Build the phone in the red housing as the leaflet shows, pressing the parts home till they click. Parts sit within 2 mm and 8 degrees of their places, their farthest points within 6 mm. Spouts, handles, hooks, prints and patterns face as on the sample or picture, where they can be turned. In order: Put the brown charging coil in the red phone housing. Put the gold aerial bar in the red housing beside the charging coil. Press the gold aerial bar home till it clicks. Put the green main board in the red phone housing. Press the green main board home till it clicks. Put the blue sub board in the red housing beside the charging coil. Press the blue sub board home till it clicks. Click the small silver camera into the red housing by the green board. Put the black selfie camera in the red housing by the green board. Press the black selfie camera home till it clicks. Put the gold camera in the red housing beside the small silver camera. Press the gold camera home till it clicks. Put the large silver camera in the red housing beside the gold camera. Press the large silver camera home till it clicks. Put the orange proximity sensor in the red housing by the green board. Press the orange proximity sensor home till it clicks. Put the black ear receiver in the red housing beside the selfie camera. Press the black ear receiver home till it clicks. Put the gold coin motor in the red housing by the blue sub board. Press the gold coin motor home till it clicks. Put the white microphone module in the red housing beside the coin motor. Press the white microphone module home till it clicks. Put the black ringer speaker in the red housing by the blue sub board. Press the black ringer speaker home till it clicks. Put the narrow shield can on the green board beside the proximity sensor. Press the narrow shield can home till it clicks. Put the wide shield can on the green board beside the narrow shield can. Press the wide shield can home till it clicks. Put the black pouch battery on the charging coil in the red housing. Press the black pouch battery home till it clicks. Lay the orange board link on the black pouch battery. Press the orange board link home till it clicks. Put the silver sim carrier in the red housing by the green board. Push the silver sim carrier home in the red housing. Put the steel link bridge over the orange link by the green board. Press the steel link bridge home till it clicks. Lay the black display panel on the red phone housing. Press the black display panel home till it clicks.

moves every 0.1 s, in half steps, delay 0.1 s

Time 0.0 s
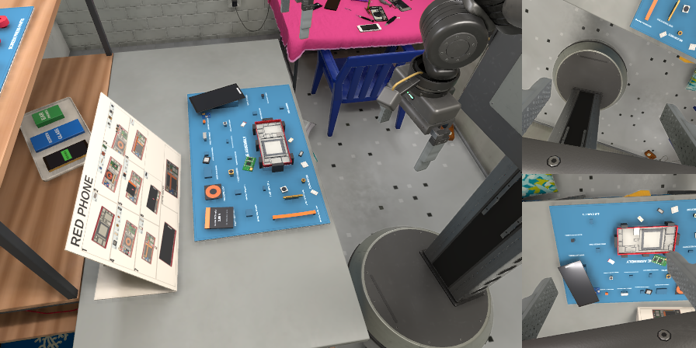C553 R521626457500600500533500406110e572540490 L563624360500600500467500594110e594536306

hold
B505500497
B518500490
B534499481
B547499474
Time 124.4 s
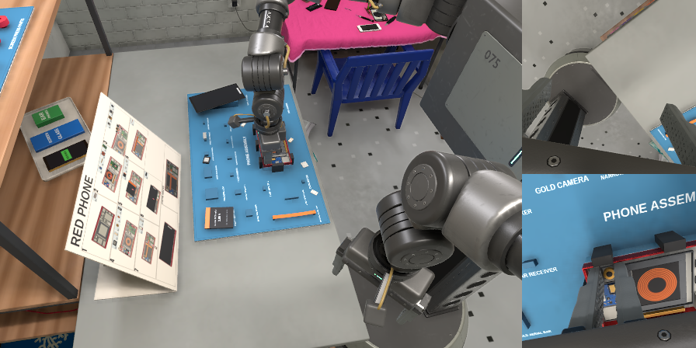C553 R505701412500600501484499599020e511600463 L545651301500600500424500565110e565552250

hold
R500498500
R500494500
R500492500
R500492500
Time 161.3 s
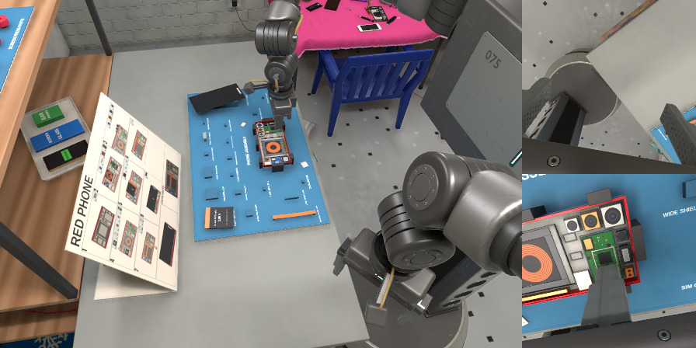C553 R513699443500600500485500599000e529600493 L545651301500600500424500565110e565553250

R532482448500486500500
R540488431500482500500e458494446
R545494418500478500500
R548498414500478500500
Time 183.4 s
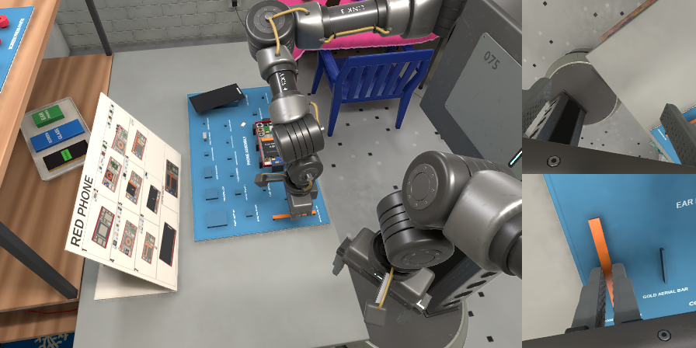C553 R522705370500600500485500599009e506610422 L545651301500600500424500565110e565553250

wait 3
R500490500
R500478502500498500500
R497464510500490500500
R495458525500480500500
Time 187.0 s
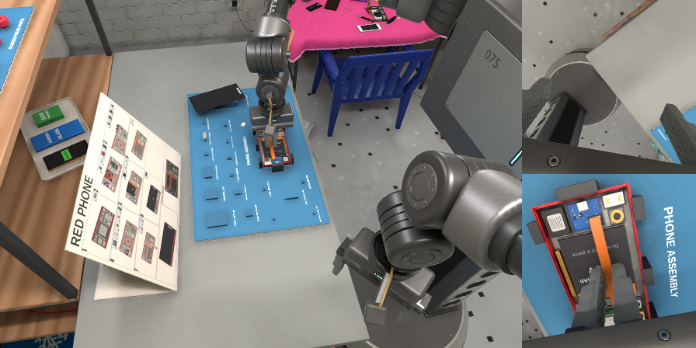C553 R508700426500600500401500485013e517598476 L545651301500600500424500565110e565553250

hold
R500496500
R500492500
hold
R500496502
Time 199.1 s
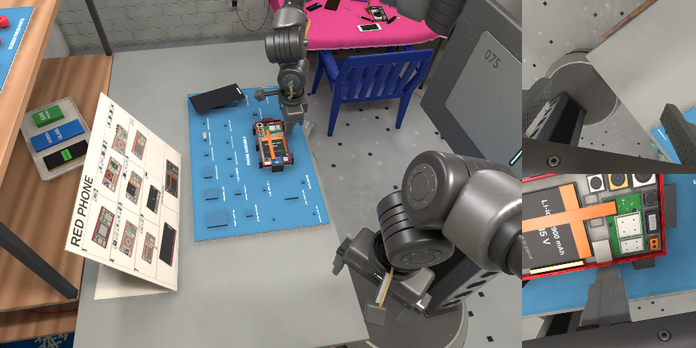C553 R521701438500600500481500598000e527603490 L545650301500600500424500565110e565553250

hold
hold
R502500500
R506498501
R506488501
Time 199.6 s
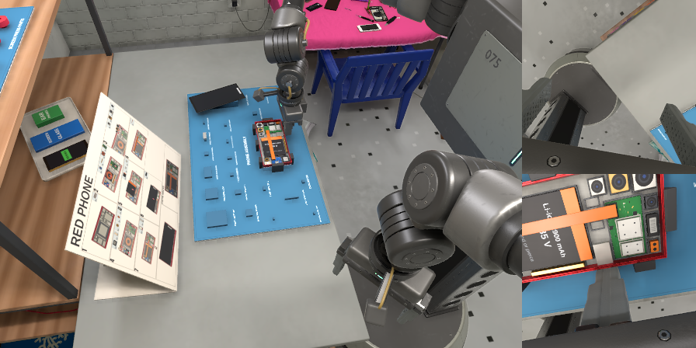C553 R521701437500600500481500598000e527603490 L545650301500600500424500565110e565553250

R502480502
R490478499
R476482501500500500533e498484498
R454486499e491480491
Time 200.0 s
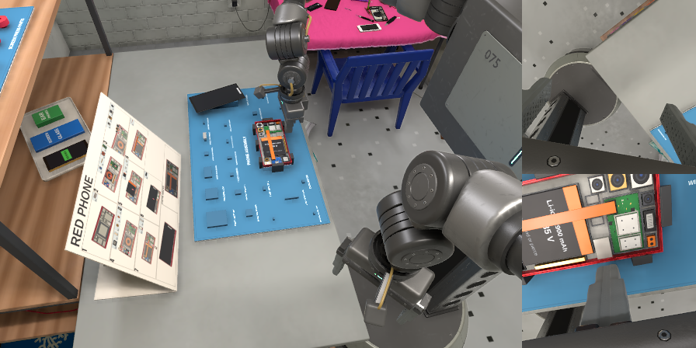C553 R520698438500600500481500598000e527601491 L545650301500600500424500565110e565553250

R436490499
R417492497
R407492499500502500500
R397494498
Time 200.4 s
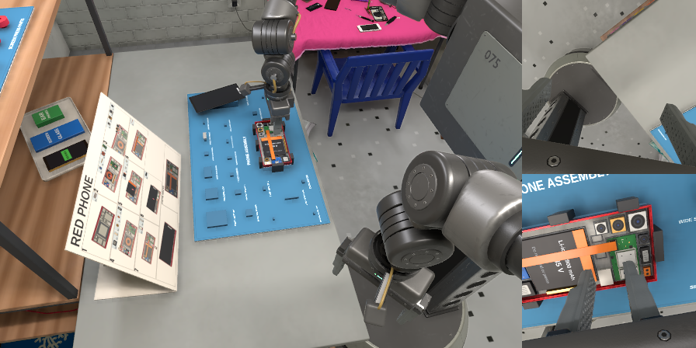C553 R507696437500600500481500598033e524598487 L545651301500600500424500565110e565553250

R393496500
R389498499500502502500
R389500499e464496446
R393504498e463496438
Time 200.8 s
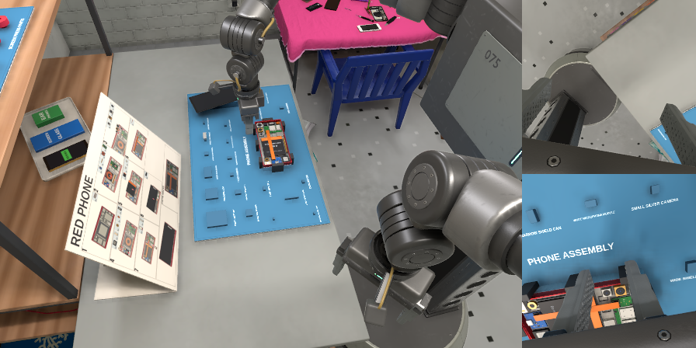C553 R486696437501600500483500599033e518598478 L545650301500600500424500565110e565553250

R399506498500502502500
R411510498
R423512499
R442518501
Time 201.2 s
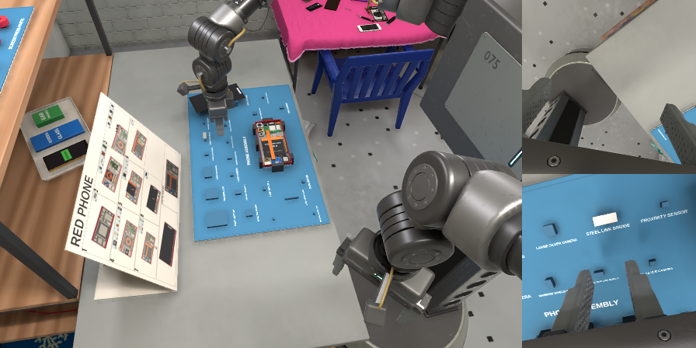C553 R467697437500600500484500599033e512599465 L545651301500600500424500565110e565553250

R458520501
R478514501
hold
R500500500
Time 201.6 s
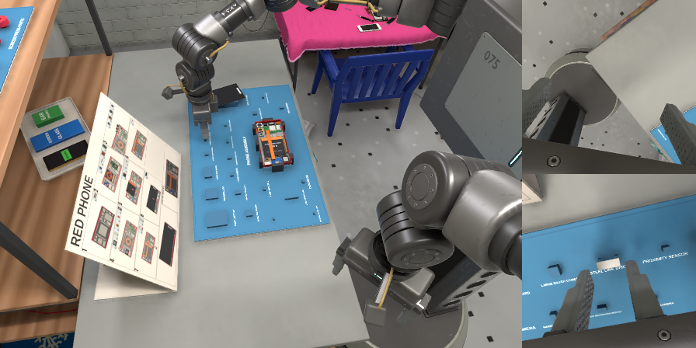C553 R460700437500600500484500599033e510602460 L545651301500600500424500565110e565553250

hold
R500500500
R500504500500502500500
R500510500
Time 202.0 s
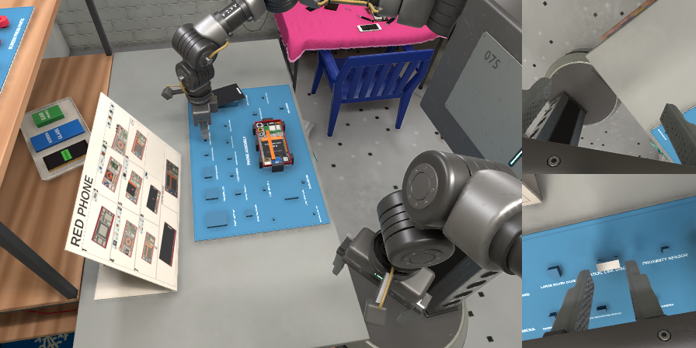C553 R460700437500600500484500599033e510602460 L545650301500600500424500565110e565553250

R500514500
R500516500
R500514500
hold
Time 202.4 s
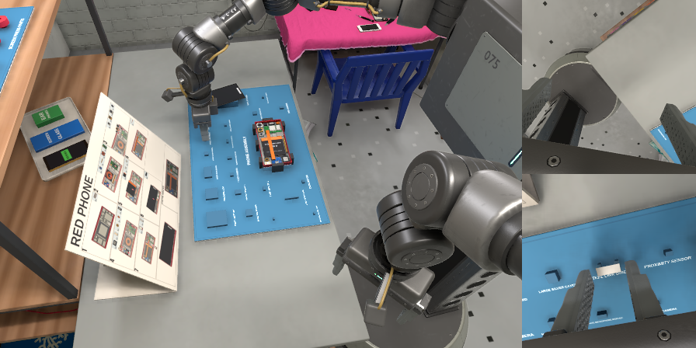C553 R460703437500600500485500599033e509604459 L545651301500600500424500565110e565553250

hold
hold
R500498500500500500482
hold
hold
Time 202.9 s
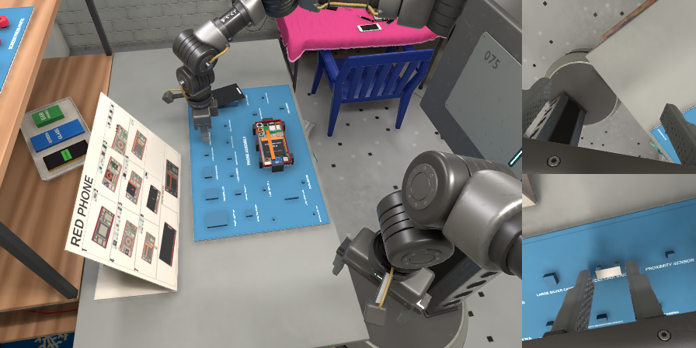C553 R460703437500600500485500599033e509604459 L545651301500600500424500565110e565553250

hold
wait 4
R500490500
R502480500500498500500
R516468500500486500500
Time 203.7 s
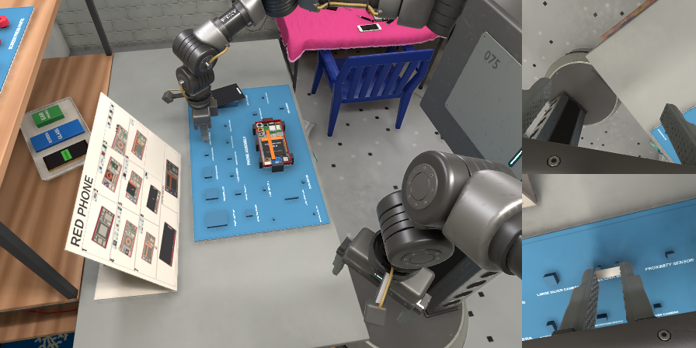C553 R460702436500600500485500599023e510603459 L545651301500600500424500565110e565553250

R534462500500468500500
R558468499500444500500
R578478499500424498500
R596490497500408498500
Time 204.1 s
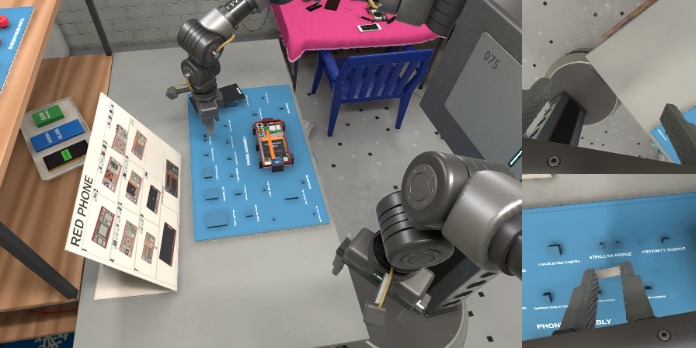C553 R468696437499600501460499592023e513597468 L545651301500600500424500565110e565553250

R602494496500400498500
R608498496500396498500
R610502497500394498500e530498553
R604506498500400498500e527506545
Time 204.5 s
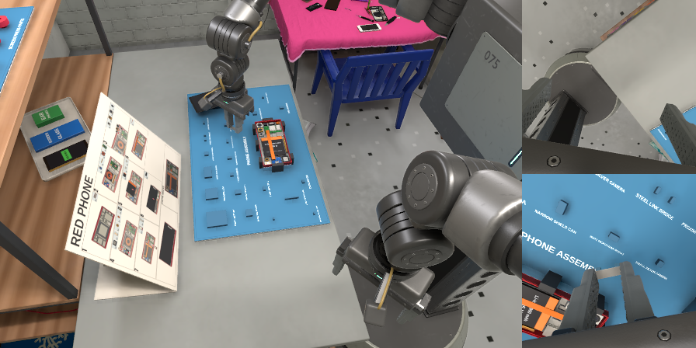C553 R485695436500600501416499554023e517593476 L545651301500600500424500565110e565553250

R593510499500412498500e520504532
R572508498500430498500
R550504496500450498500
R528504499500472500500e507514509
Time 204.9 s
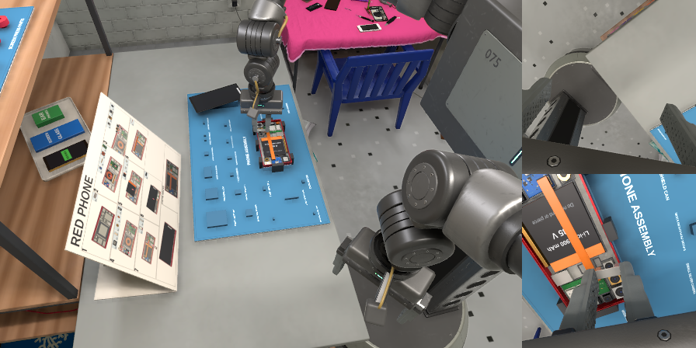C553 R504696436500600500400500493023e521594483 L545650301500600500424500565110e565552250

Re507512511
hold
R500500500
hold
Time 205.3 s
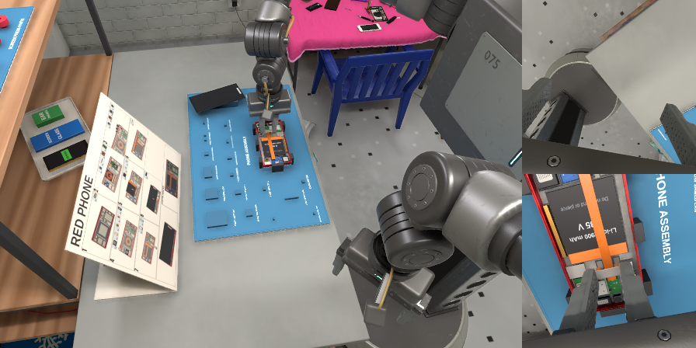C553 R506697436500600500401500485023e522595485 L545651301500600500424500565110e565553250

R500504500
R500508500
R500514500
R500516500
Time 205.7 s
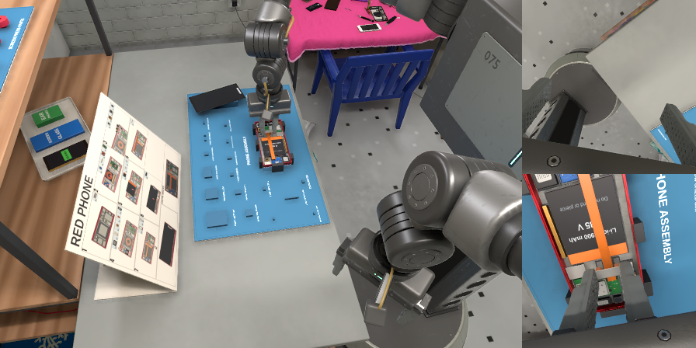C553 R506697436500600500401500485023e522596485 L545651301500600500424500565110e565553250

R500514500
R500508500
R500506500
R500508500
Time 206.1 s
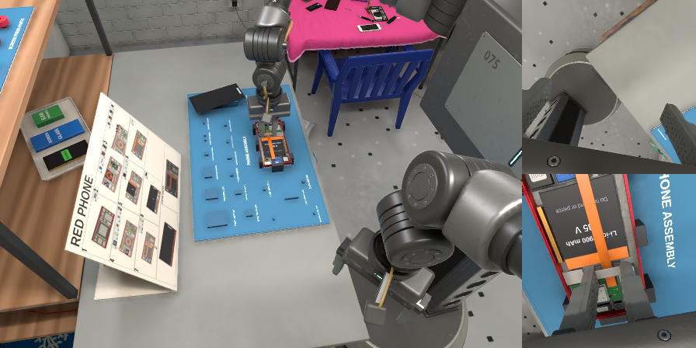C553 R506700436500600500401500485023e522598484 L545651301500600500424500565110e565553250

R502510500
R502512500
R502514500
hold
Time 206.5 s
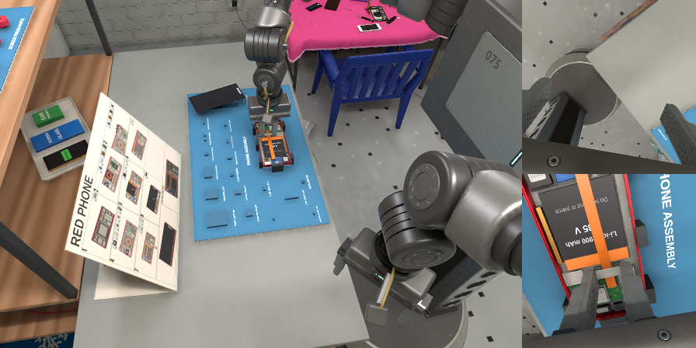C553 R506700436499600500401499485023e522598484 L545650301500600500424500565110e565553250

hold
hold
R500516502
R500520502
R500520502
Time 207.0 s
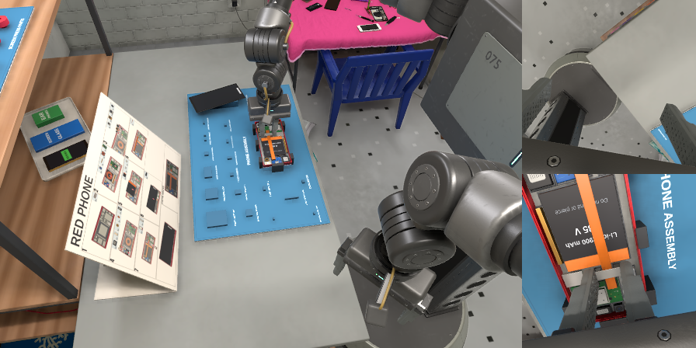C553 R506701435499600500401499485023e522598484 L545650301500600500424500565110e565553250

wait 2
R500524502
R500528502
hold
R500528502
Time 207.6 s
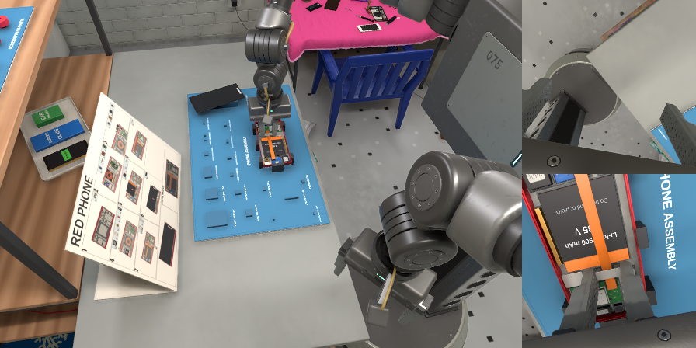C553 R506701435498600501401498485023e522599484 L546650301500600500424500565110e565553250

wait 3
R500532502
R500536502
hold
hold
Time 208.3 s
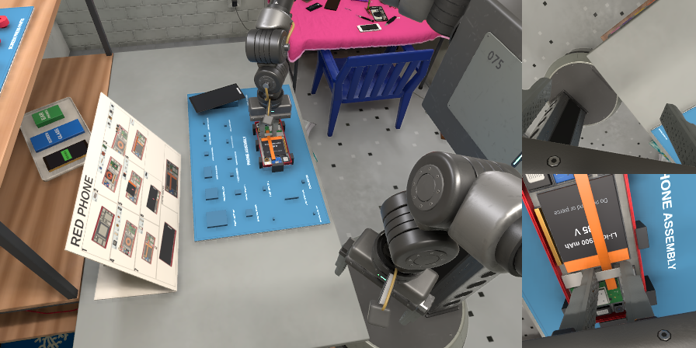C553 R506701435498600501401498485023e522599484 L546650301500600500424500565110e565553250

R500536502
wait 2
R500518502
R500502502
R500498502
R500496500
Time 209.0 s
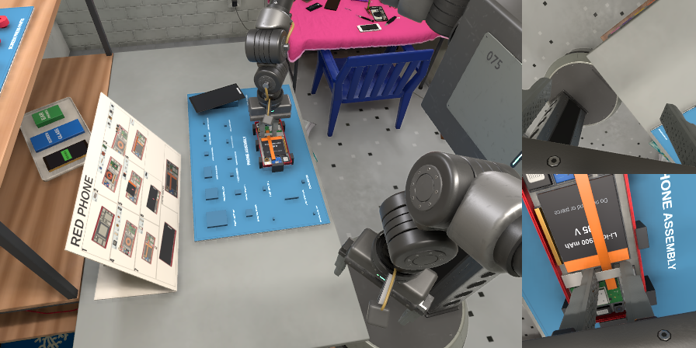C553 R506701436499600500401500485023e522598484 L545651301500600500424500565110e565553250

hold
R500498500500500500500
hold
hold
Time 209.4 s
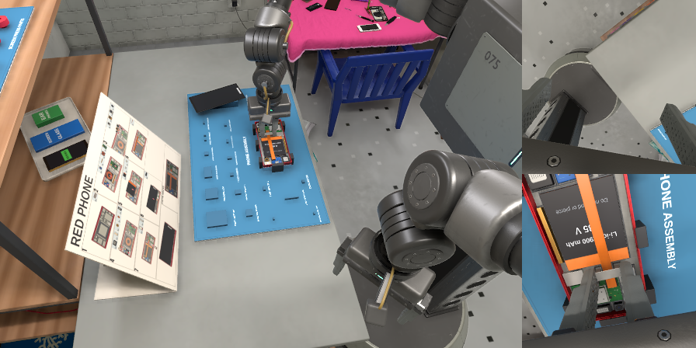C553 R506700436500600500401500485023e522598484 L545650301500600500424500565110e565553250

hold
hold
R502500500
R502500500
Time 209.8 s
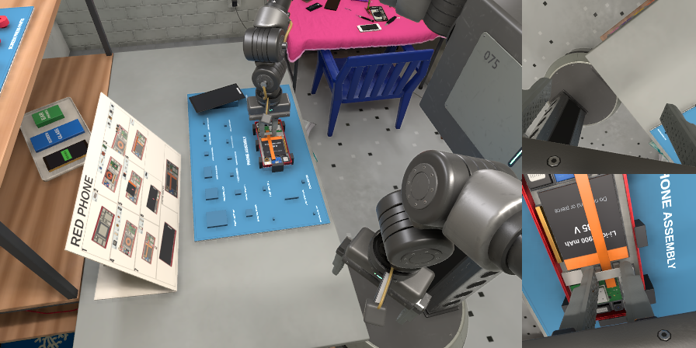C553 R506700436500600500401500485023e522598484 L545650301500600500424500565110e565553250

hold
hold
R502502500
hold
hold
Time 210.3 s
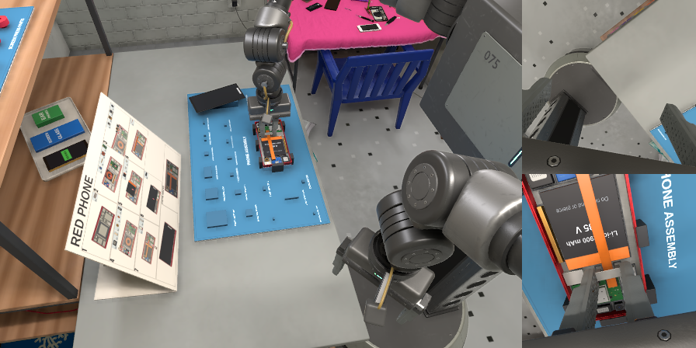C553 R506701436500600500401500485023e522598484 L545650301500600500424500565110e565553250

R500502500500500500510
R500502500500500500504
R500500500
R500492500
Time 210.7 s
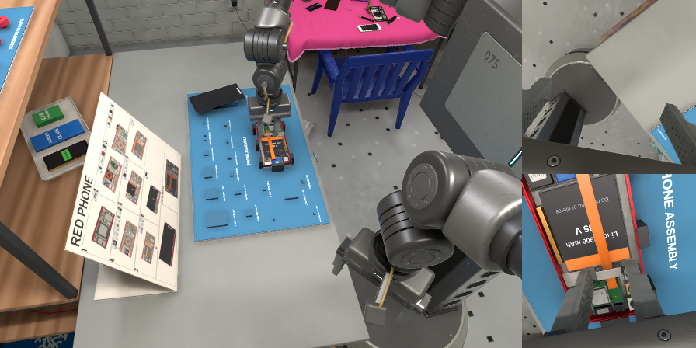C553 R506701436500600500401500485027e522598484 L545650301500600500424500565110e565553250

R500486500e500488498
R500488498e498486496
R502496496
R502500496
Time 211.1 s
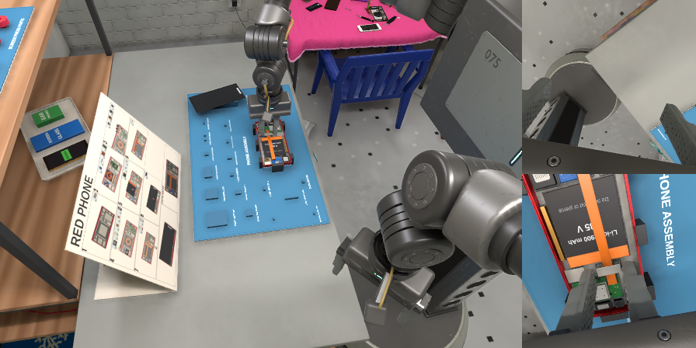C553 R506699435500600500401500485027e522596484 L545650301500600500424500565110e565552250

hold
hold
R500500500500500500473
hold
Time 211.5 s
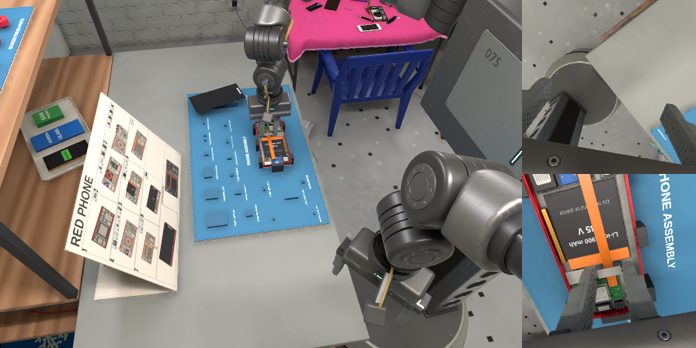C553 R507699435500600500401500485025e522596484 L545650301500600500424500565110e565552250

hold
hold
hold
R500502500
R500506500
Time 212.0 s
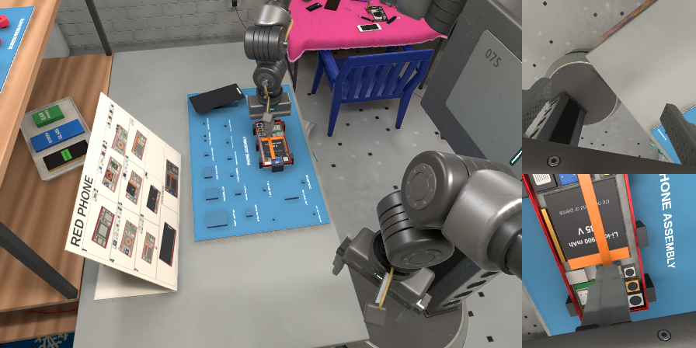C553 R507699435500600500401500485000e522596484 L545650301500600500424500565110e565552250

R500510500
R500512500
R500512500
R500516500
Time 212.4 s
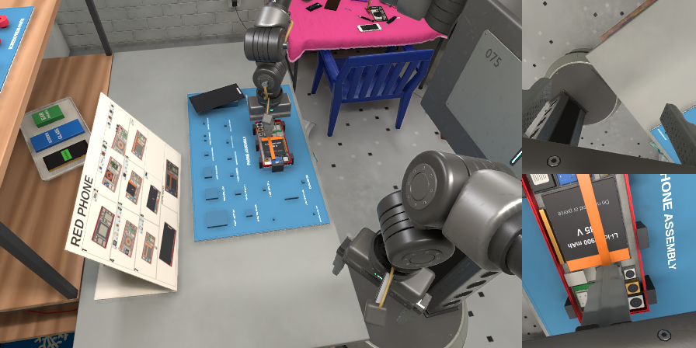C553 R506700435500600500401500485000e521597483 L545650301500600500424500565110e565552250

R500518500
R500520500
R500520500
hold
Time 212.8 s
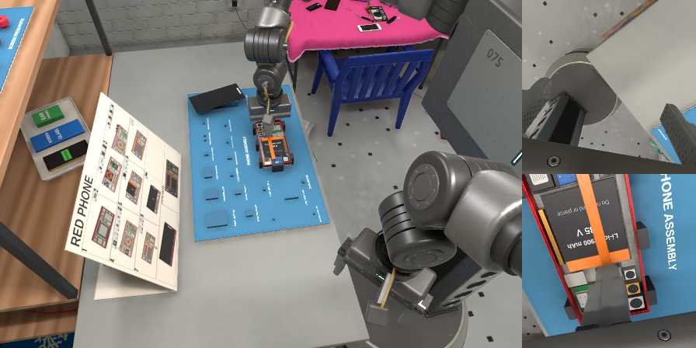C553 R506700435500600500401500485000e521597483 L545650301500600500424500565110e565552250

hold
R500504500
R498490502
R491482507498508498500
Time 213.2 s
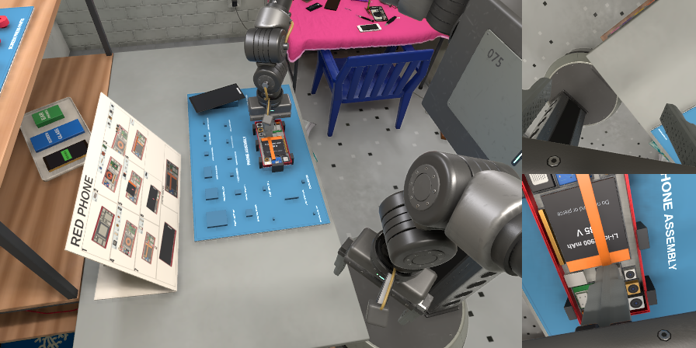C553 R506700435500600501401500485000e521597483 L545651301500600500424500565110e565553250

R480480516498516500540
R465484528500528500540
R450488538500538500540
R433492546500548500540
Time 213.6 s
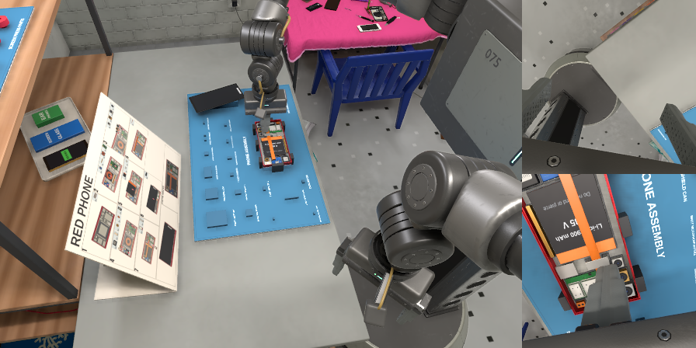C553 R502697439500600500400500498006e523595486 L545650301500600500424500565110e565552250

R424494553500554500540
R418496560502560500540
R417496564502564500540
R413498564500566502500
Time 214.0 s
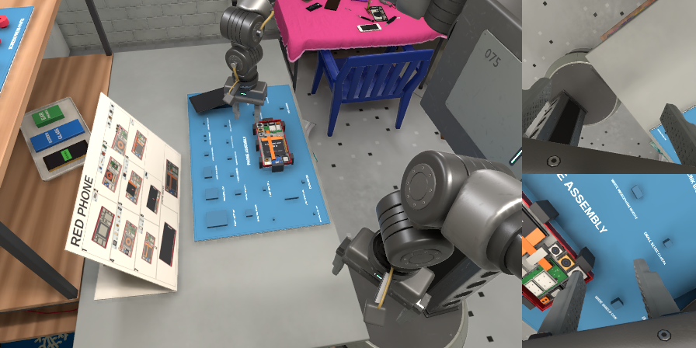C553 R487696449501600500406501535063e523596486 L545650301500600500424500565110e565552250

R411500563500566502500
R415504562500564502500
R420508557502560500500
R427508551502554500500
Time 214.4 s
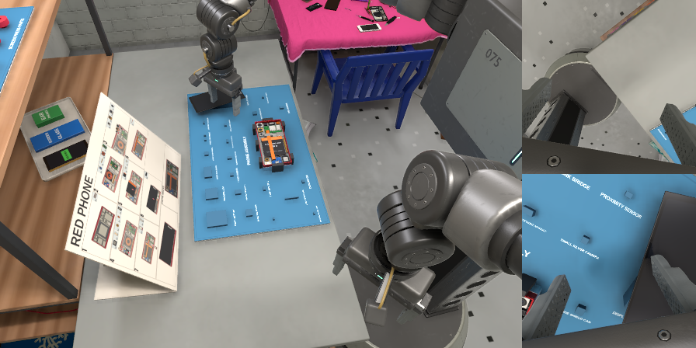C553 R470696462500600499430501571082e520599481 L545650301500600500424500565110e565552250

R437508544502546502500
R454506534500534502500
R467504526500524502500
R481502514500514500500
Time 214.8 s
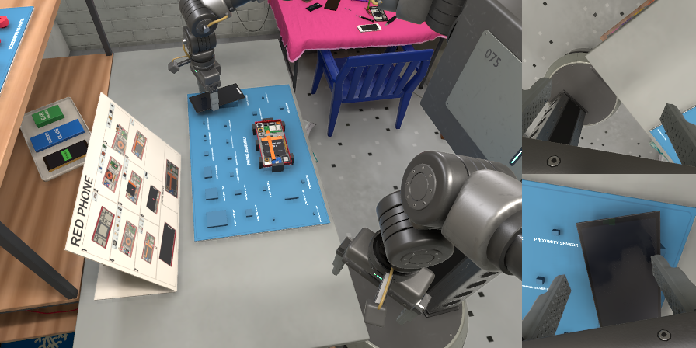C553 R459697469500600500452501588082e516603473 L545651301500600500424500565110e565552250

hold
hold
hold
R504506502
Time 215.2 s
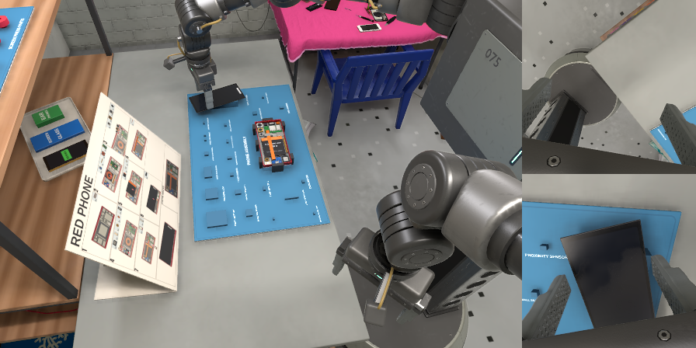C553 R457698471501600499457501590082e514604470 L545651301500600500424500565110e565552250

R506514503
R511518505
R511516505502498502500
R506510503
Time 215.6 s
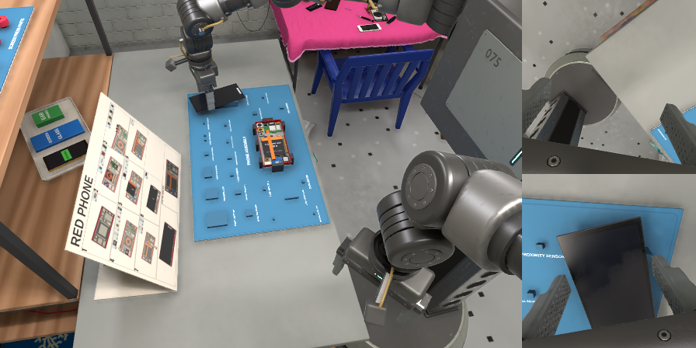C553 R458700471500600500457501590082e515605472 L545651301500600500424500565110e565552250

hold
hold
hold
R500502500500500500491
hold
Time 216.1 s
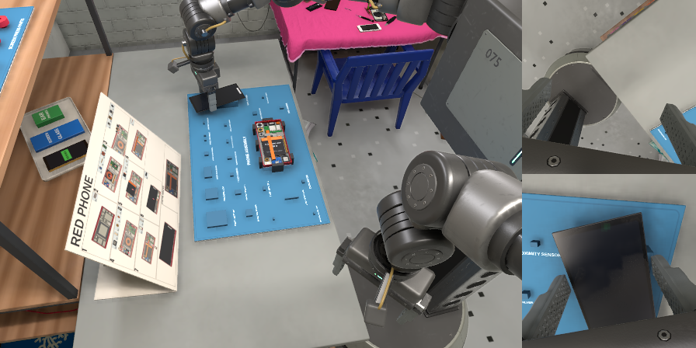C553 R459701472500600501456499590082e515606472 L545650301500600500424500565110e565552250

hold
hold
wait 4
R502500500498500498495
hold
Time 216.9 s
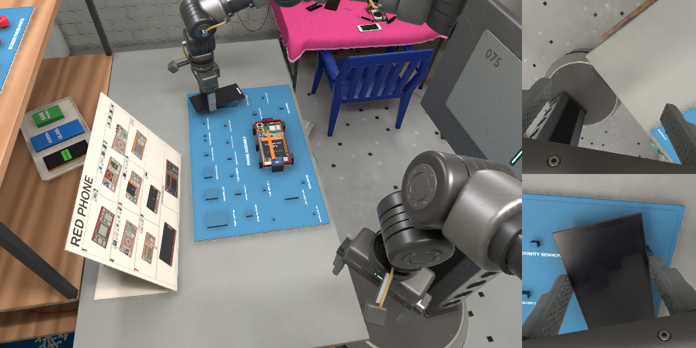C553 R459701472499600501456499590077e515606472 L545651301500600500424500565110e565552250

hold
hold
R502492500
R502482498500500500500
R507474493500496500500
